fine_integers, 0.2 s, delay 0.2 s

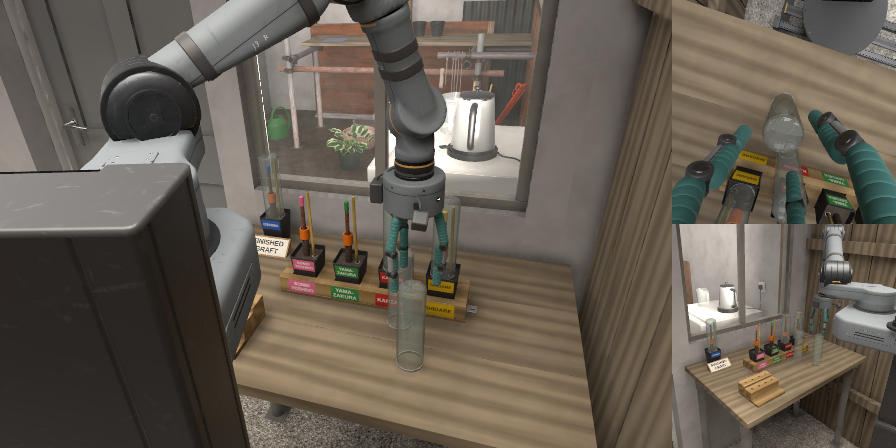R 378 -300 217, 0 0 -100, -70 72 0, 75. Base. Camera -339 -234 723, 87 8 -48, 6 -100 -5
37787,-30034,21733,11847,-29083,57,7520,0,0,0

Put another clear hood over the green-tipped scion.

37799,-30148,17644,11845,-29076,47,7520,5,16,-1
